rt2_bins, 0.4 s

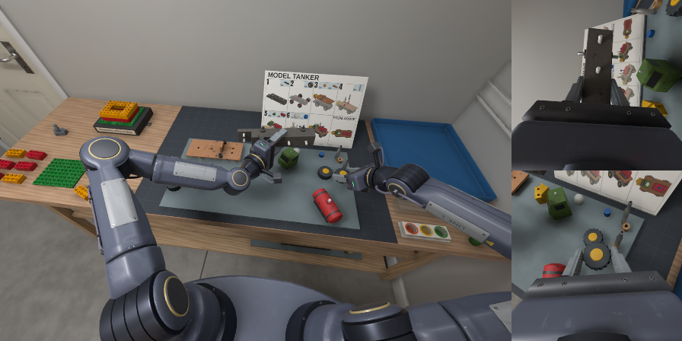R 523 -229 911, 59 38 -71, 54 -84 0, 52. L 577 -12 997, 84 -54 0, 0 0 -100, 46. Base. Camera 48 8 1501, 61 8 -79, 12 -99 0

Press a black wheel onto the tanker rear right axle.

0 144 160 201 127 129 156 158 128 128 128 128 128 128 171 128 128 128
